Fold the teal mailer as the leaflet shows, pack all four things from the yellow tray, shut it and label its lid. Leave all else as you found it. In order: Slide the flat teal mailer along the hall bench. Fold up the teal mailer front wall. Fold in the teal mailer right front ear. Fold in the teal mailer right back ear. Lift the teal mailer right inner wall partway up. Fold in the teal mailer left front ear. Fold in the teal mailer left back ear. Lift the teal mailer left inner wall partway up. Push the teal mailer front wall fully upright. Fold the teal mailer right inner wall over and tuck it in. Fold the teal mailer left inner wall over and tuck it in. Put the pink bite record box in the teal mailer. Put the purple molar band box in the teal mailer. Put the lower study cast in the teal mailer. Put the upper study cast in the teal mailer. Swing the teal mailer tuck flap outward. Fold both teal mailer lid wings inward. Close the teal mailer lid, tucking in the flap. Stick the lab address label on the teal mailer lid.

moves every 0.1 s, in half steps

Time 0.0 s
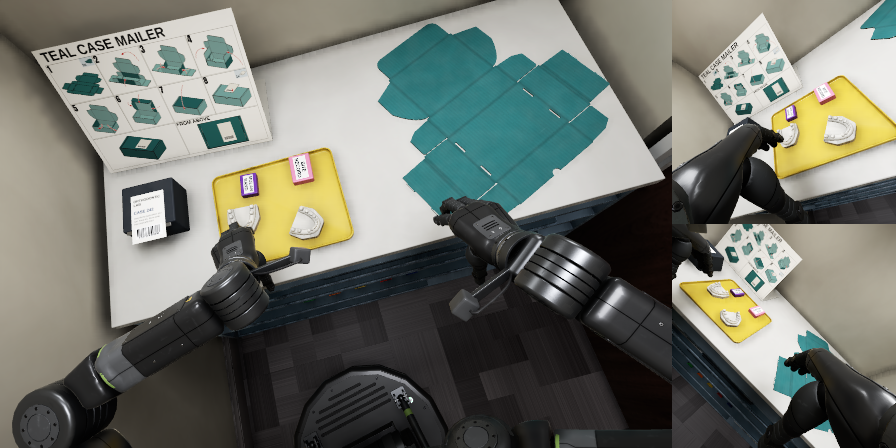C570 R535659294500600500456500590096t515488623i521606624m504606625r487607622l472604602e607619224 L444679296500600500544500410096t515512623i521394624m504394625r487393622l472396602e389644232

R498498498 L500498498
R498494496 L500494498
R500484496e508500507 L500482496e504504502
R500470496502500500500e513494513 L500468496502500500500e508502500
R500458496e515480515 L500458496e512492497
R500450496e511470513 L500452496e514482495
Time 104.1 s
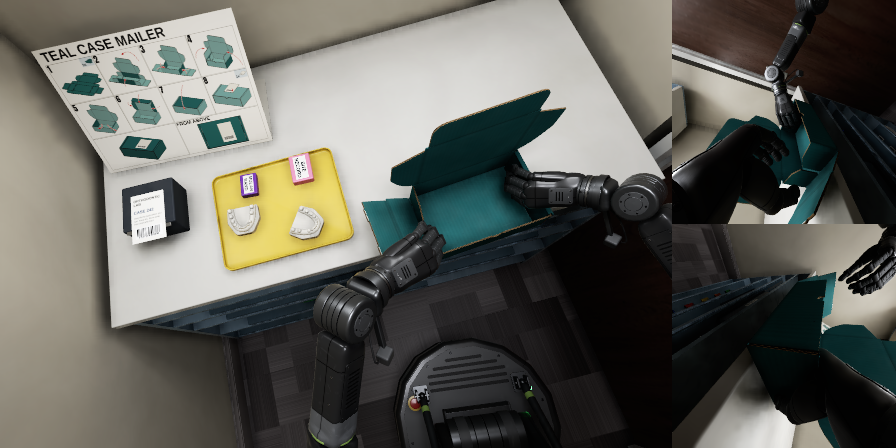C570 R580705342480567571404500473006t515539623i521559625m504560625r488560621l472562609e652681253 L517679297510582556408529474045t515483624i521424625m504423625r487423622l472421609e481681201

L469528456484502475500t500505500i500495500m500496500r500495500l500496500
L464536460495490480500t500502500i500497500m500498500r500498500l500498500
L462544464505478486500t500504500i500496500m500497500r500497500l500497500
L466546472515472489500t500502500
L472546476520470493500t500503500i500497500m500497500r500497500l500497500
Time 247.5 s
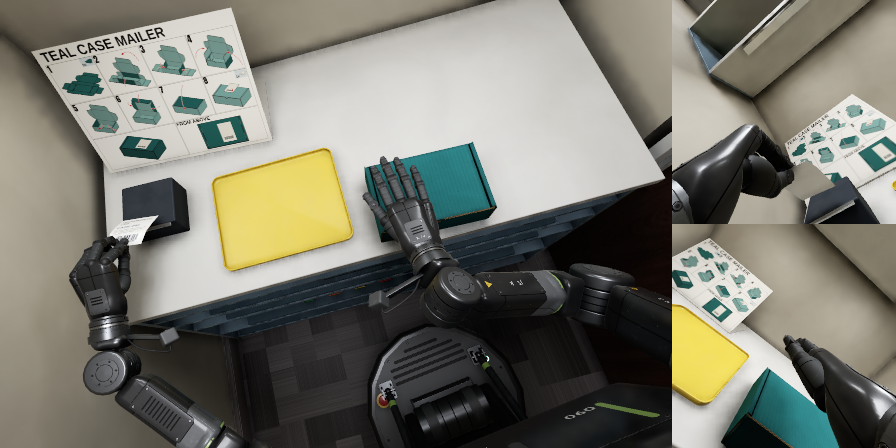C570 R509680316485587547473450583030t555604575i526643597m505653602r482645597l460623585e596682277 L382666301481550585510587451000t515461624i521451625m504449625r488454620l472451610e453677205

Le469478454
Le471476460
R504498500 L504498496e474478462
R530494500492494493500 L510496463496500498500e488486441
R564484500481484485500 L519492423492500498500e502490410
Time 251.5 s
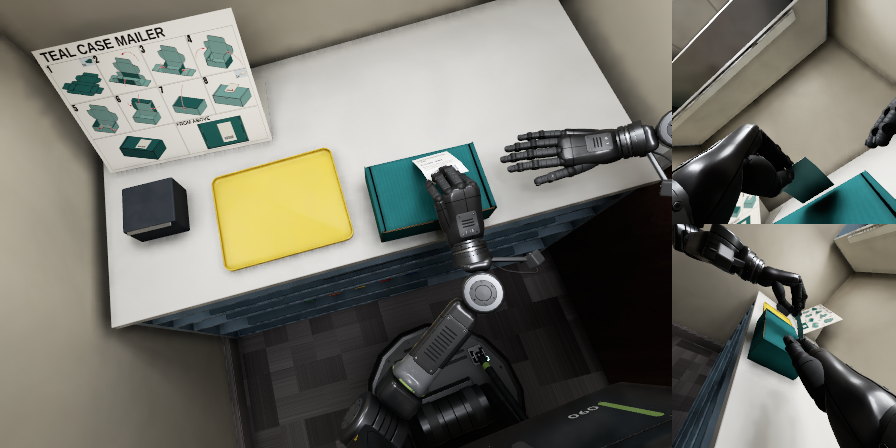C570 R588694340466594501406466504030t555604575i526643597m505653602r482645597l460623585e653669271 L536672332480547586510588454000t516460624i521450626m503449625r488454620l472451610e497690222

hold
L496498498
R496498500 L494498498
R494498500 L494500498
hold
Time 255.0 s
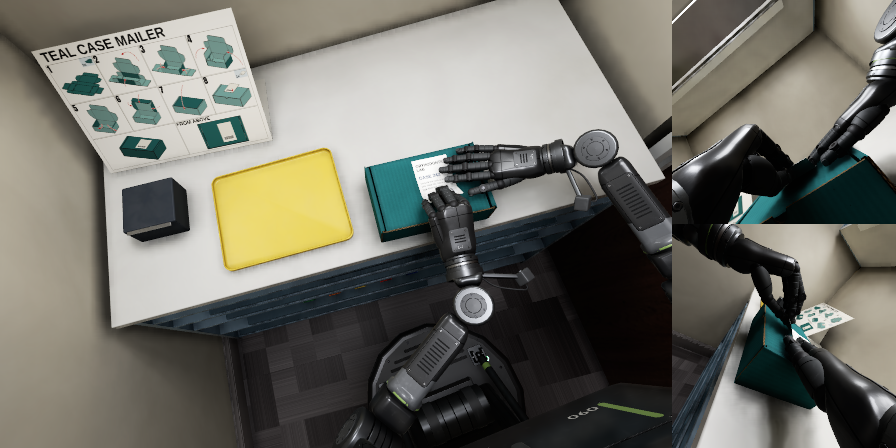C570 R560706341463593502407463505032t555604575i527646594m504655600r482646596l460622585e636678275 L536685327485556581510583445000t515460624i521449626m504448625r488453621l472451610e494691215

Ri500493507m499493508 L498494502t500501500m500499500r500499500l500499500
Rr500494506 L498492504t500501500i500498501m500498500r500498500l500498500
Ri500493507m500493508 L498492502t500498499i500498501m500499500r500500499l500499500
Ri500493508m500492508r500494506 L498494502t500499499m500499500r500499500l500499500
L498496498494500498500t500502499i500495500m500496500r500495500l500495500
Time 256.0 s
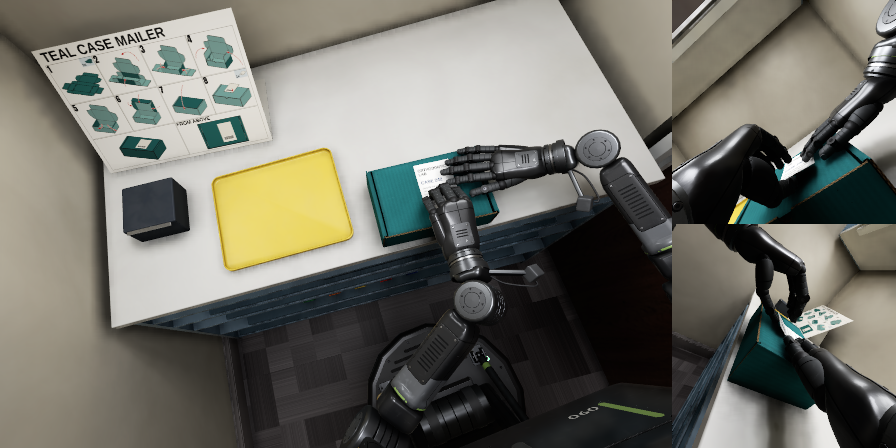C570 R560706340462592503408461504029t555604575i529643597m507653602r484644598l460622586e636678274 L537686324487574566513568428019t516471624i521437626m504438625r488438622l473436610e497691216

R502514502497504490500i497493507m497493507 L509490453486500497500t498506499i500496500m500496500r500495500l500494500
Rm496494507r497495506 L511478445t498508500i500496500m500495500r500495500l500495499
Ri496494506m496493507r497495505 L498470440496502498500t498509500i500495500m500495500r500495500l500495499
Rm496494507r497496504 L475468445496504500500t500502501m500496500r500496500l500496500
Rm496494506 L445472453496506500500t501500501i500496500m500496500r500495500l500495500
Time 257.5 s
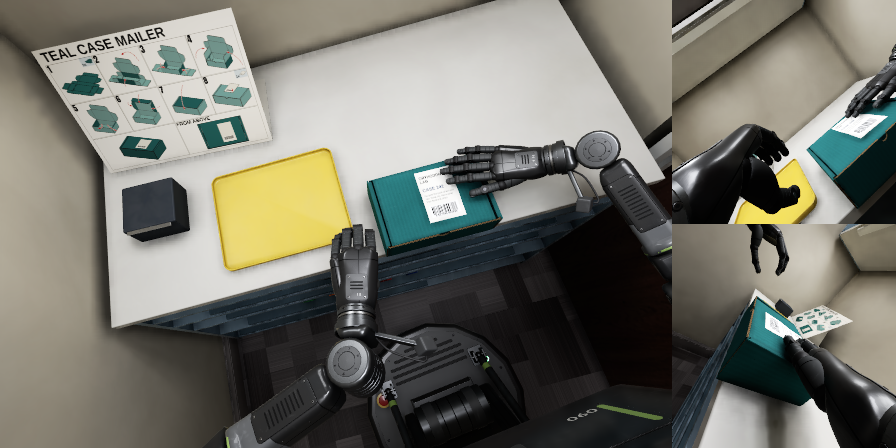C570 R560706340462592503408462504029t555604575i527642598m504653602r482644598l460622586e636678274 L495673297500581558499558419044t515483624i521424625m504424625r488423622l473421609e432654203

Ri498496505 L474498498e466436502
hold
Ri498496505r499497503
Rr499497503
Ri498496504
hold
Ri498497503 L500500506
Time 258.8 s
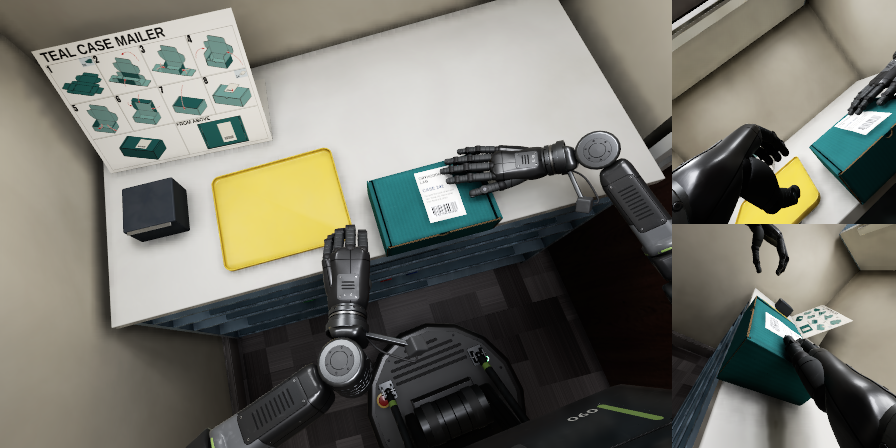C570 R560706340462592504408462504030t555604575i526643597m504654601r482645598l460622586e636678274 L493673297500582558500558418044t515483624i521424625m504424625r488423622l473421609e428646203

R502502502m497493508r500497503
R500486502r500498502
R479480491495500490500i499496504
R454484477498498494500i500498501
R440494466498496496500i501502497m499495505r500502498
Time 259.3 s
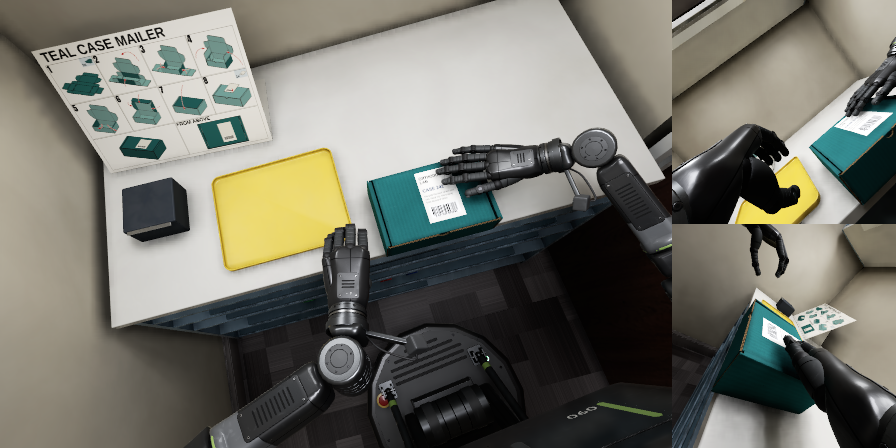C570 R557703339465594502407465504026t555604575i525639601m502649607r482643600l460622586e636678275 L493674298500582557500557418044t515483624i521424625m504424625r488423622l473421609e428646203

R442502465500494498500i501504496m501499501
R462510476500496498500i501503496m502500500
R487518489m502501499
R506522498m503500500
R512522499i500501500
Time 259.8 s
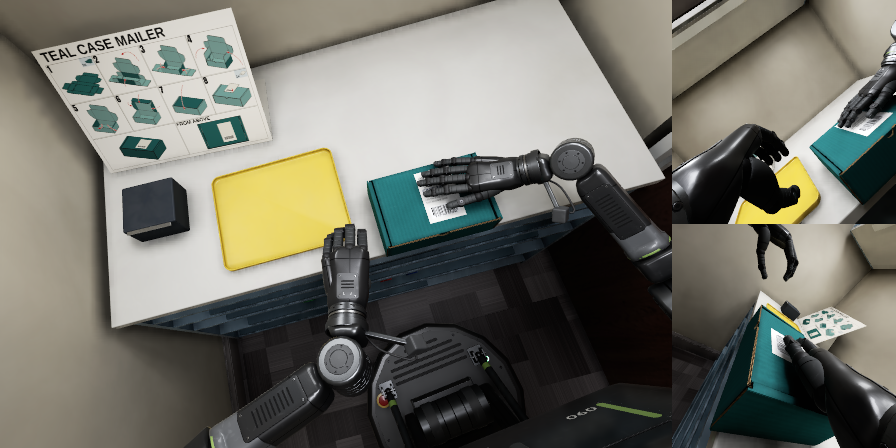C570 R548705333465594501407465502030t555604575i527643597m502654602r482645597l460622586e632680274 L493674297500582558500558418044t515483624i521424625m504424625r488423622l473421609e428646203

R510518499m503497503r500500499
Ri500500501m503496505
R503510510m504495506r500498503
R499508520i500499501m504494507r500498502
R498508528r500497504
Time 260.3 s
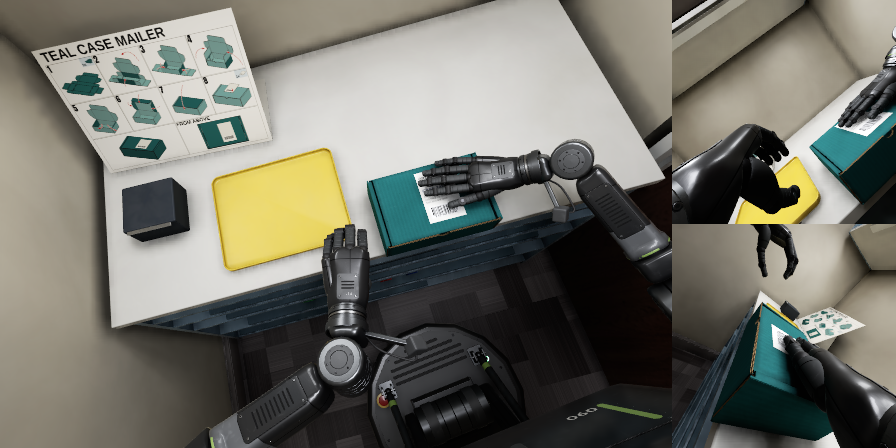C570 R549706335464593501407464501032t555604575i527646594m507656599r483647595l460623585e632680275 L493673297500582558500558418044t515483624i521424625m504424625r488423622l473421609e428646203

R496508530m499493507r499498503
R496508534i499498503m498493508r499496504
R494506534i499497503m497492509r499497504
R498508526i499496504r499498503
Rm496491510r499497503
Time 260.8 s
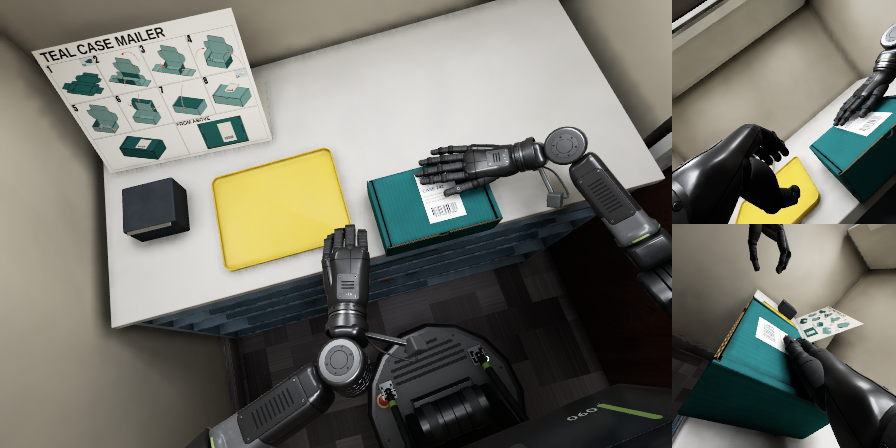C570 R547706341463593501407463500031t555604575i528645595m510655599r482645598l460622585e628678280 L493674297500582558500558418044t515483624i521424625m504424625r488423622l473421609e428646203

Ri499496504r500499500
Rm495490510r501500500
Ri498496504m494490510r501502497
R504504504i498497503r501503496
R506488500m493490510
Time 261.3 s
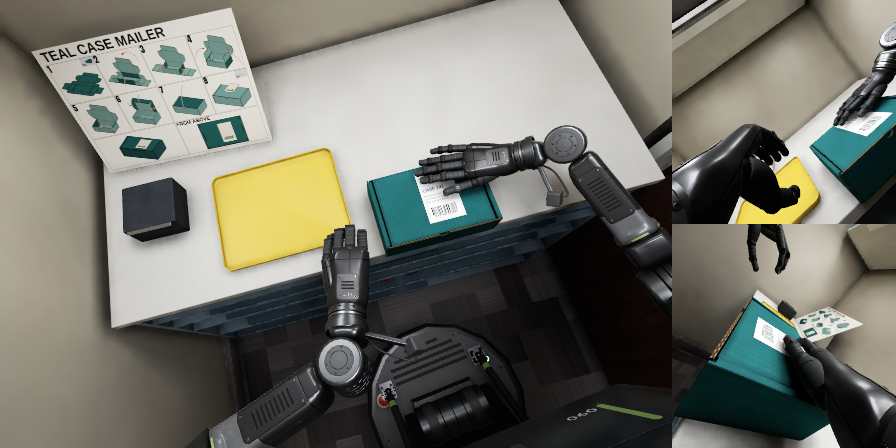C570 R547705341463593501407463500029t555604575i527643597m508653601r483642601l460622585e627678280 L493674297500582558500558418044t515483624i521424625m504424625r488423622l473421609e428646203

R509476481m492490510r500503495
R515480447i499498502m492490510
R519492413i501502499r499503496
R522500394m499496504e550518425
R518508405i501502498m499496503
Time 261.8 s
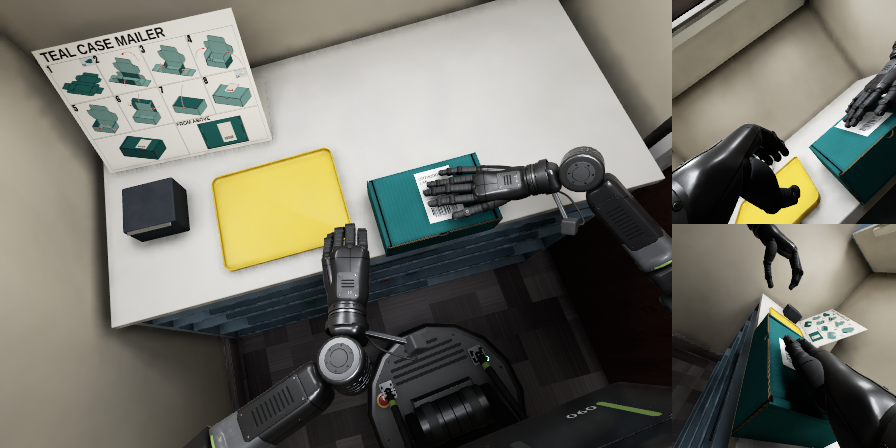C570 R550702324465594501406465502026t555604575i527643597m498645610r483643601l460622585e636680270 L493674298500582557500557418044t515483624i521424625m504424625r488423622l473421609e428646203

R513518445m500498502
R509524481m502500501
R510528499m505501500
R510524499m506500501r500502497
R508518498m507499502r500501498
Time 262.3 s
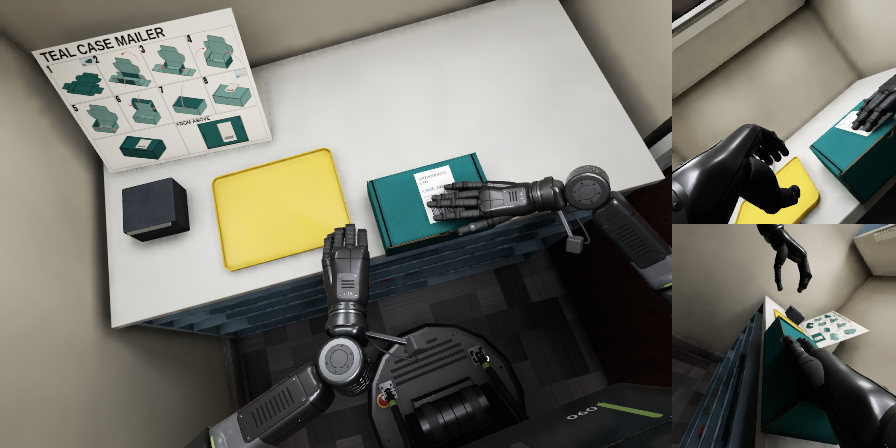C570 R552706320463593502407463502031t555604575i527644596m498655600r483645597l460622585e640681263 L493674297500582557500557418044t515483624i521424625m504424625r488423622l473421609e428646203

R504506498m507497504r499500499
R496488498i500499502m507496505
R508476506m507496505
R548478523m506497503r500500498
R572490532i501500500m501500499r500500499
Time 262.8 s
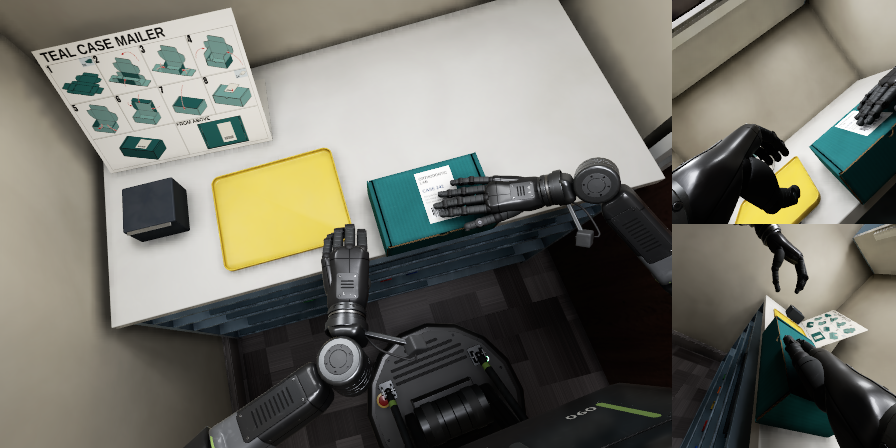C570 R558703323466594501406466502028t555604575i526643597m508651605r482643600l460622585e642680265 L493674297500582557500557418044t515483624i521424625m504424625r488423622l473421609e428646203

R553510521i500500499m498502497 L502498500
R524522507m497502497r500501499
R510524501r500504495
R510520501
R508514502i500499501m499499502r500500499
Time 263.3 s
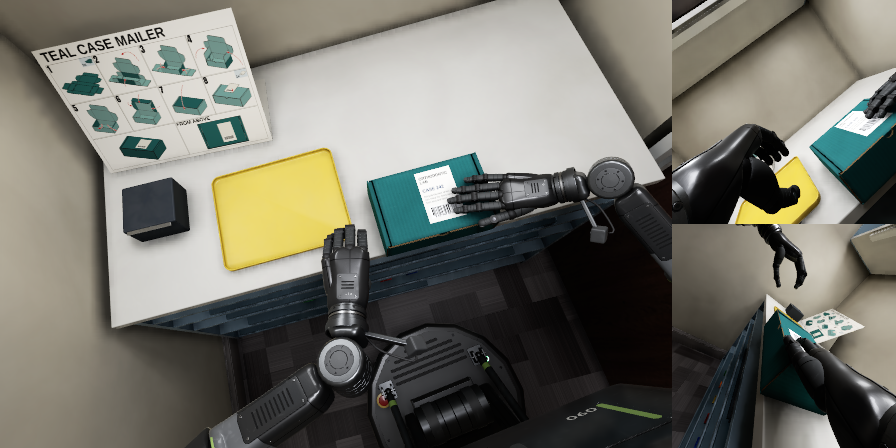C570 R563706324464593501407464501031t555604575i527644595m505655599r482646596l460622585e645678264 L493674297500582558500558418044t515483624i521424625m504424625r488423622l473421609e428646203

Ri500499502m499499502r500497503
Rr500499500
R504510500m499496504r500496503
Ri500497503m499496505r500498500
Ri500498503m499495506r500496503
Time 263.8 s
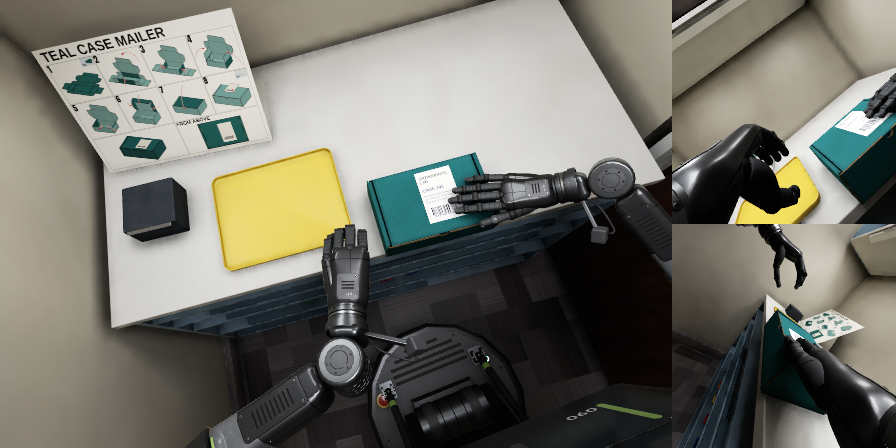C570 R563707324464593502407464501032t555604575i527645595m505656599r483647595l460622585e645678263 L493674297500582558500558418044t515483624i521424625m504424625r488423622l473421609e428646203

R504508500i500497504r500497501 L502500502t500498500i500502500m500502500r500502500l500502500
R504488500r499498500 L518510493500498500500t500496500m500501500r500503500l500503500
R504466500i500498502m499494507r500496503 L537524482502494500500t500499500i500501500m500501500r500501500l500501500
R522446503i500498502r500497503 L553534475504490500500t500499500i500501500m500501500r500504500l500504500
R546436505i500500499m500499501r500500502 L557538475504490502500t501490498i500505499m500503499r500506500l500506500
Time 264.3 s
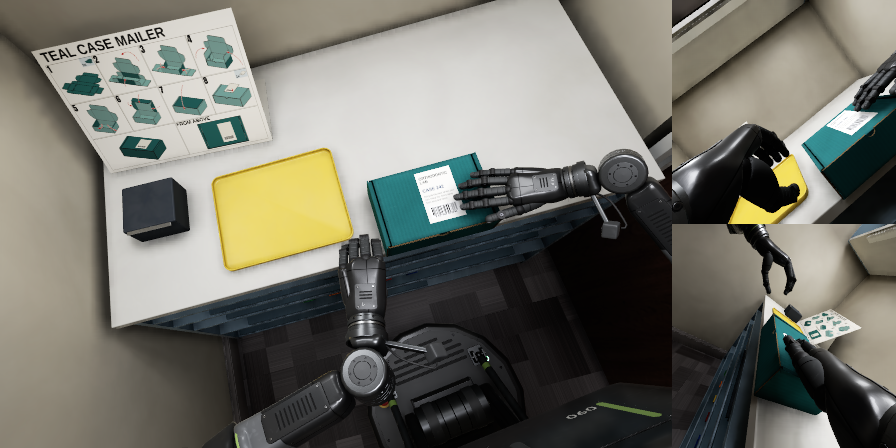C570 R566699325465594501406465502028t555604575i527642598m504650605r482642598l460622585e648676265 L500679294498581559503559419039t515480624i521426625m504426625r488427622l473425609e432654205

R570444504i500501499m500502497r500500502 L559538478504490502500t500499500i500501500m500501500r500501500l500501500
R584458505m501503497e545472487 L561540482502490500500t500497500i500504500m500505500r500504500l500504500
R593470506r500501500 L569546486502490500500t500499501i500503501r500505500l500505500
R595478506m500501499 L578552491504490500500i500504500m500505500l500505500
R595484508 L582554501t500496500i500505500m500505500r500504500l500504500
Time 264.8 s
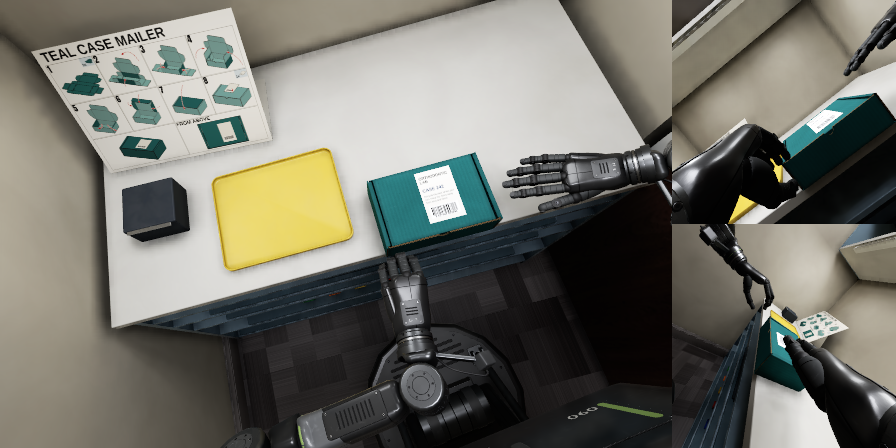C570 R589690326465594501406465502030t555604575i527644597m504653602r482645598l460622585e659669261 L518690290492579561510561422028t515474624i521432625m504432625r488434622l473432609e448673209

R593486508 L583556513502496500500t500499500i500502500m501500500
R562492506 L576550525t500489497i500506498m500502499
R526496502 L568546536t500498500i500502500m500502500
L559538546t500492498i500505499m500503499
R496498500 L551534555t499504501i500498501m500500501e559514546
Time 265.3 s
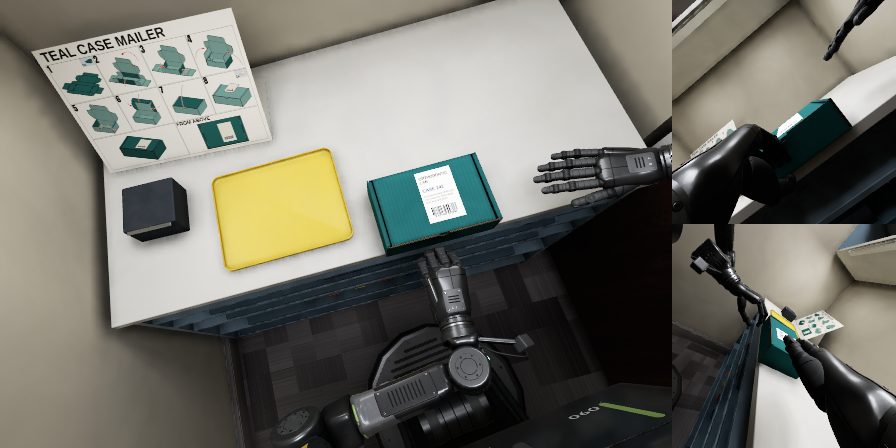C570 R600689327465594501406465502030t555604575i527644597m504653602r482645598l460622585e664665259 L536702298491579561511562422015t515467623i521438625m504435624r488435622l473433609e468684216

L533520550t500499500i500501500m500501500e541504544
L511508541t501492498i500504499m500502500
L492500533t500502501i500499500m500501500
L488498533
L490500533m500498501
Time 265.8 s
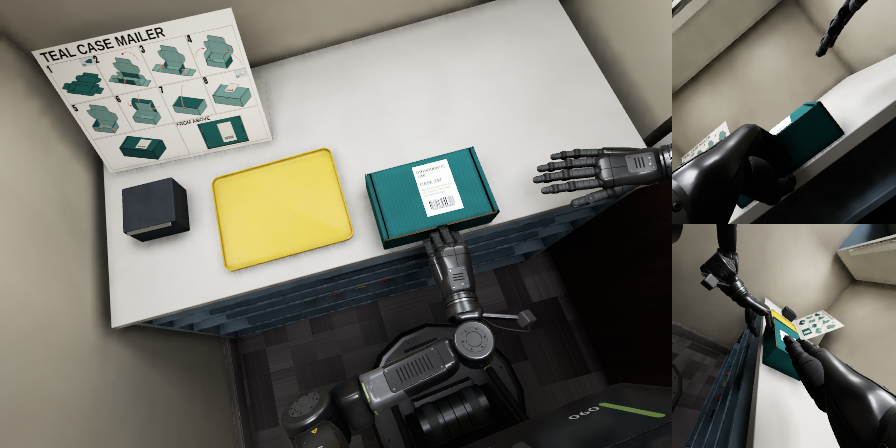C570 R600689327466594501406466502030t555604575i527644597m504653602r482645598l460622585e664665259 L538704308492579561511562422017t515469624i521436625m504437625r488435622l473433609e473684223

L490500533m500498501
L491498523m500498501
Lm500498501
Lm500498501
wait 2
Lm499498500
hold
L496500498
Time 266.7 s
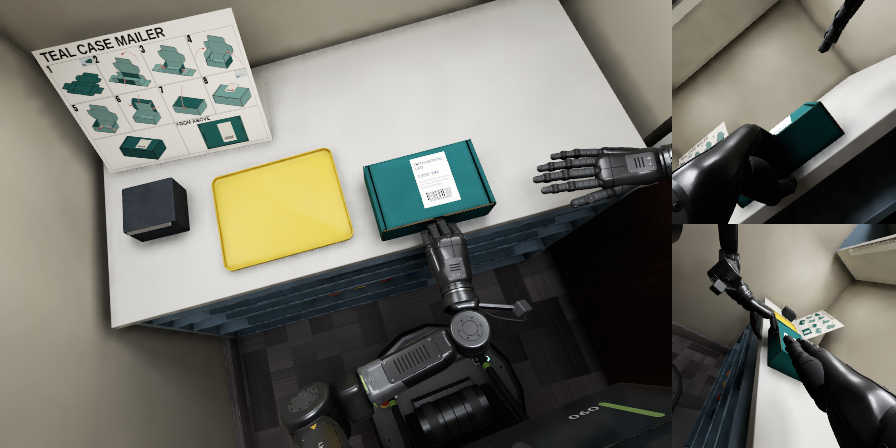C570 R600689327466594501406466502030t555604575i527644597m504653602r482645598l460622585e664665259 L537704312492579561511562422020t515470624i521436625m504436625r488435622l473433609e473683226

L496500496m500498500
hold
hold
L505488478m500501500
L505476456t500502500i500498500m500499500r500498500l500498500
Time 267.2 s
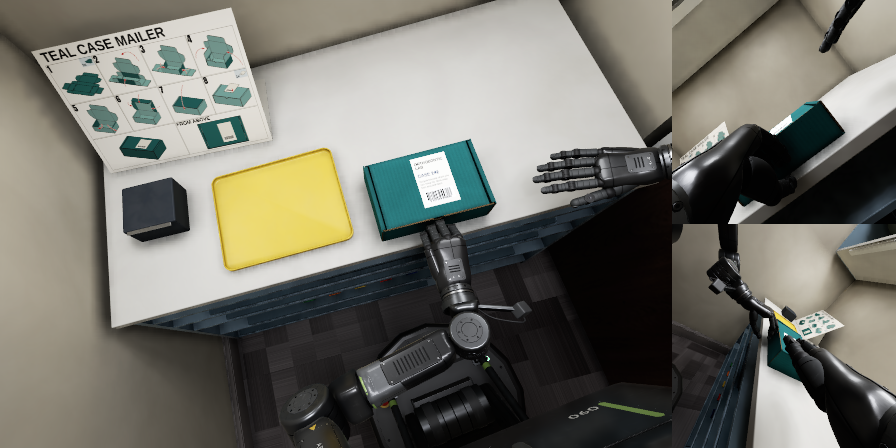C570 R600689327466594501406466502030t555604575i527644597m504653602r482645598l460622585e664665259 L537704311492579561511562422021t515470624i521436625m504434625r488435622l473433609e472683225

L483454453498502500500
L452436467496504500500t500503500i500497500m500498500r500497500l500497500
L428432476496506500500t500504500i500497500m500497500r500497500l500496500
L416440477496508500500t500503500l500497500e411454481
L412446477496508500500t500504500i500496500m500496500r500496500l500496500
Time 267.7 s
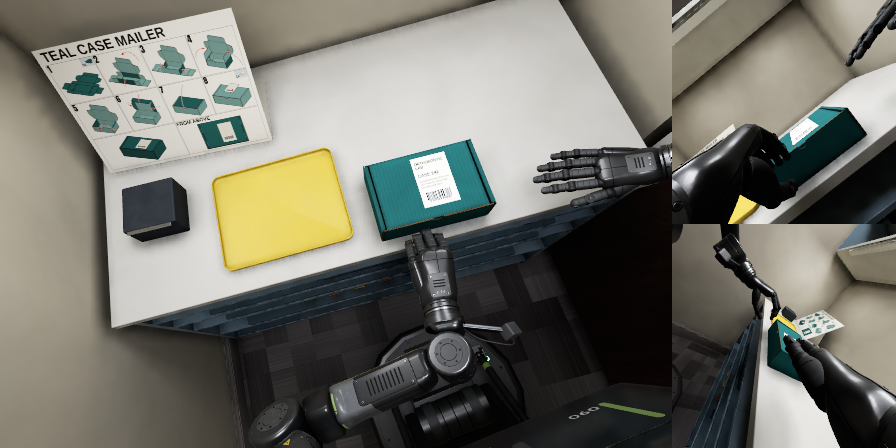C570 R600689327466594501406466502030t555604575i527644597m504653602r482645598l460622585e664665259 L526690301494580559507560420029t515475625i521432625m504431625r488431622l473429609e458678219

L413448479496508498500t500502500i500498500m500498500r500497500l500498500
L413450479496508498500t500505500i500495500m500495500r500495500l500495500
L419454481496508500500r500496500
L447470487
L478488495
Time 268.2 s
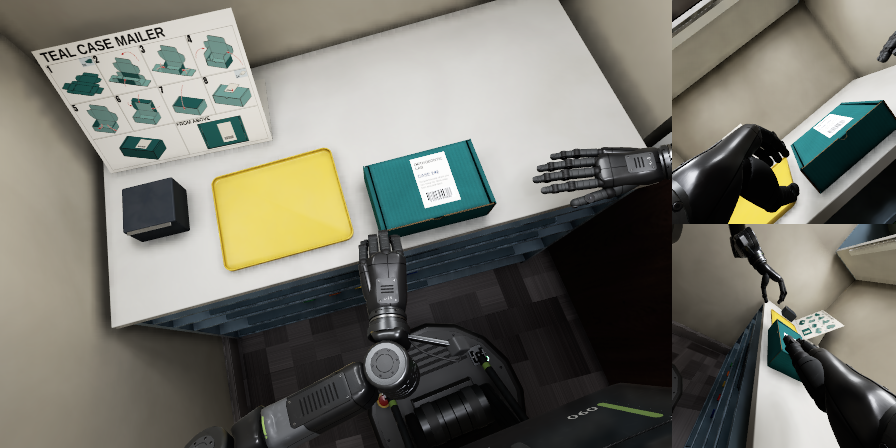C570 R600689327466594501406466502030t555604575i527644597m504653602r482645598l460622585e664665259 L506679296498582557502557418039t514480624i521426625m504426625r488425622l473423609e438662210

L496498500
hold
hold
hold
hold
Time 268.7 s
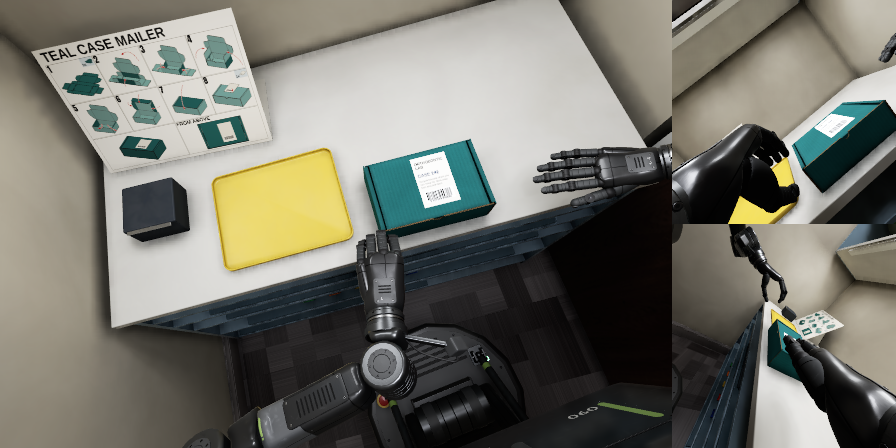C570 R600689327466594501406466502030t555604575i527644597m504653602r482645598l460622585e664665259 L506678296498582557502557418040t515480624i521426625m504426625r488425622l473423609e438661210

hold
hold
hold
hold
hold
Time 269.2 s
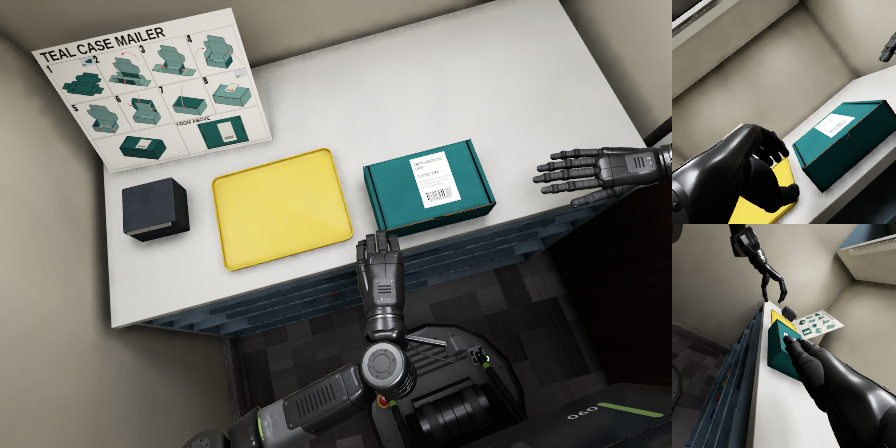C570 R600689327466594501406466502030t555604575i527644597m504653602r482645598l460622585e664665259 L506678296498582557502557418040t515480624i521426625m504426625r488425622l473423609e438661210

done
